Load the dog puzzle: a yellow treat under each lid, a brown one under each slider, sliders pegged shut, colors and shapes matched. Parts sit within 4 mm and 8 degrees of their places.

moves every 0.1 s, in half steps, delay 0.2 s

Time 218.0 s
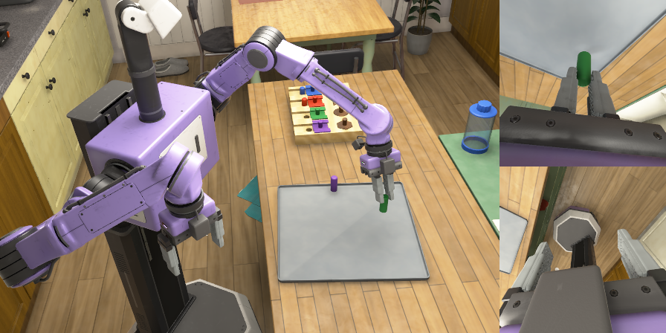C539 R458692417500600500423500436094e383671405 L570742507512594467594499533019e496647551

L462502635e475462570
L461502637e474468568
L461502637e474472568
L461502637
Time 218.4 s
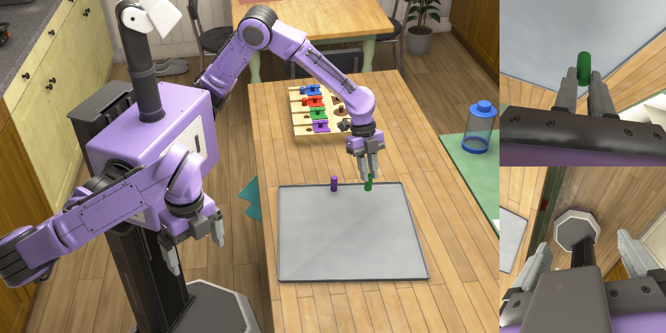C539 R458692417500600500423500436094e383671405 L564742529512594467595500533019e493639564

L461502637
L462502635
L462502635
L462502635
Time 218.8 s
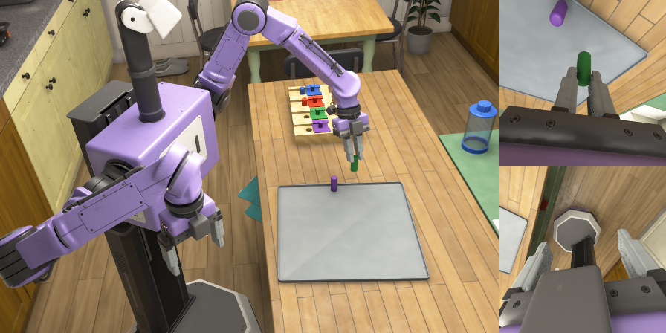C539 R458692417500600500423500436094e383671405 L557742552512594467594500533019e488634577

L461502637e475492548
L461502637e483494521
L461502637e494496499
L461500637e505500489
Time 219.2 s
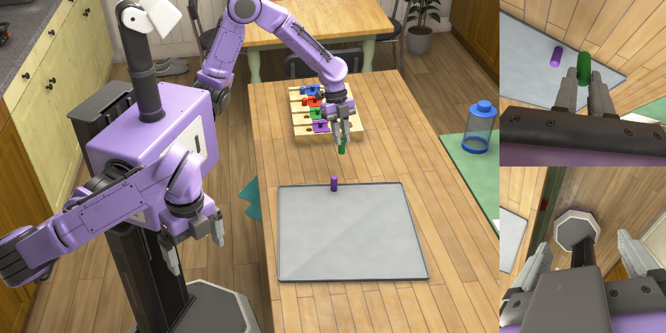C539 R458692418500600500423500436094e383671405 L551742574512594467595500533019e484632589

L461500637e518506486
L463500637e528512487
L463500637e540520490
L463500637e551526496
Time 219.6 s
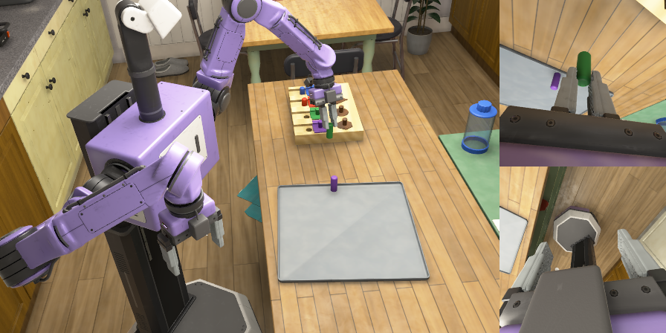C539 R458692417500600500423500436094e383671405 L544742596511594467595500533019e483632589

L464502636e556532507
L462504635e546534533
L463510633e532532558
L465516625e521532572
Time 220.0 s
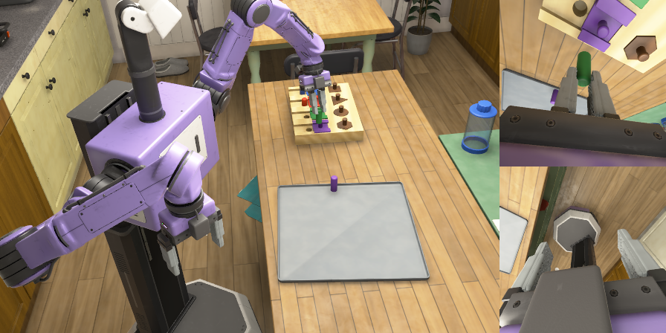C539 R458692417500600500423500436094e383671405 L538742619511594467594500533019e491636588

L470528605
L476538582
L486540549
L493534523
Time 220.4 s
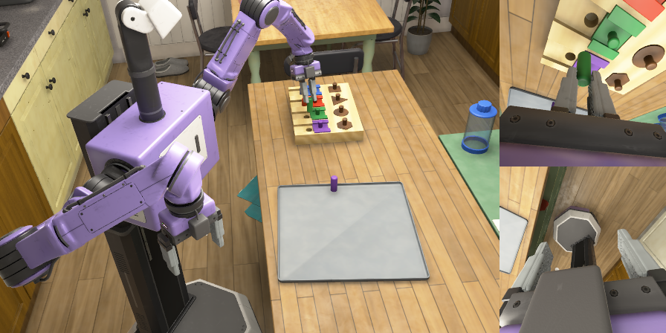C539 R458692418500600500423500436094e383671405 L532744640512594467595500533019e495641599

L498522508
hold
hold
hold
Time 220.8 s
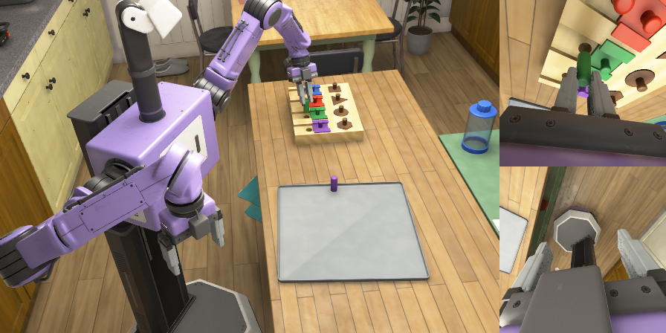C539 R458692418500600500423500436094e383671405 L531750646511594468594500533019e497645605

hold
hold
L499500497
hold
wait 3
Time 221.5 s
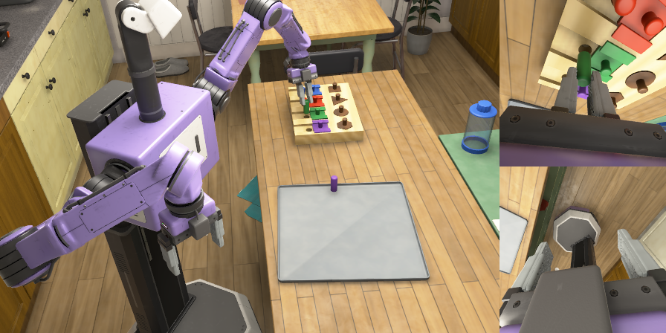C539 R458692418500600500423500436094e383671405 L530751646511594468595500533019e497645605

L500512500
L500522500
L500528500
L500528500
L500530500
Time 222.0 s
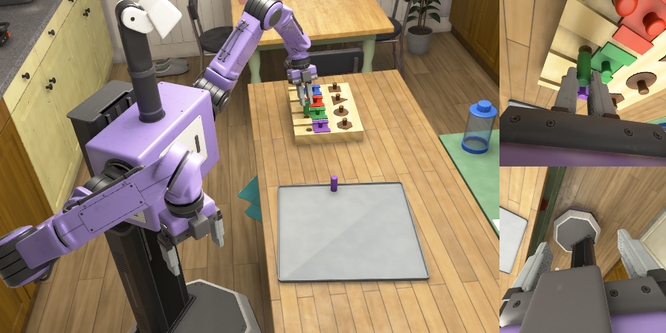C539 R458692417500600500423500436094e383671405 L530752646511594468595500533019e497646606

L500530500
L500528500
L500522500e511514505
L500514500
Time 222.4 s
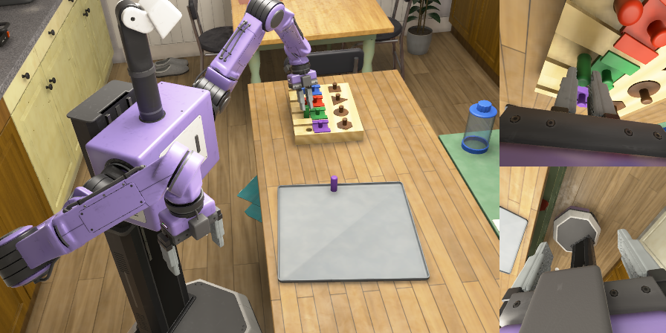C539 R458692418500600500423500436094e383671405 L530757646511594468595500533019e499648608

hold
hold
hold
L498500499500500500510
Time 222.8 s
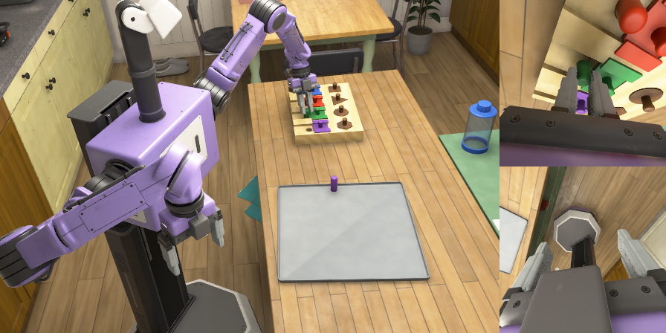C539 R458692418500600500423500436094e383671405 L531760646511594468595500533019e500650609

L500500500500500500508
L500500500
hold
hold
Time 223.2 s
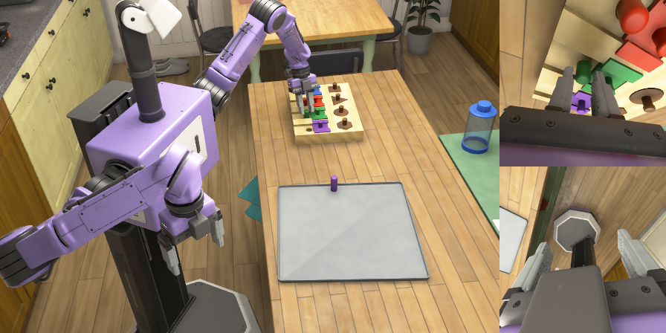C539 R458692418500600500423500436094e383671405 L530760646511594468595500533027e500650609

hold
L500478500
L500456496
L504448464502500501500
L510456427505500503506
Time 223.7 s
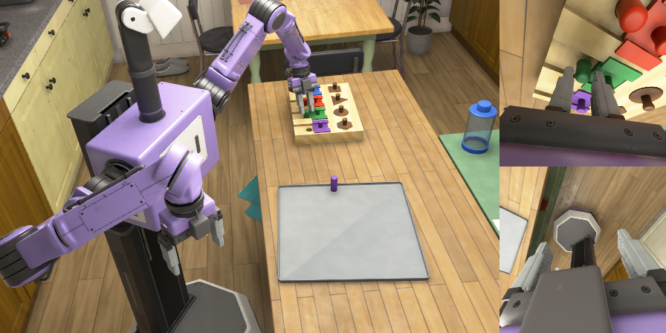C539 R458692418500600500423500436094e383671405 L531759646511594468594500533027e500649609

L515474394507500503500e495460404
L518486380509500504500e496466394
L516494374511500505500e493472390
L517498373512500503500e488478390
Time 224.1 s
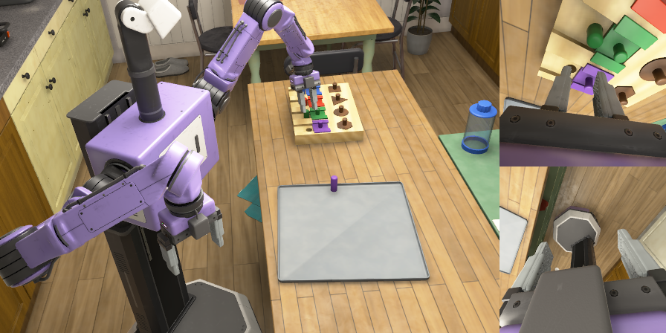C539 R458692418500600500423500436094e383671405 L532752634510595471594500533033e498643598

L516500374512500503500
L517500373512500503500
L517502373511500505500
L517502373511500505500e471504393
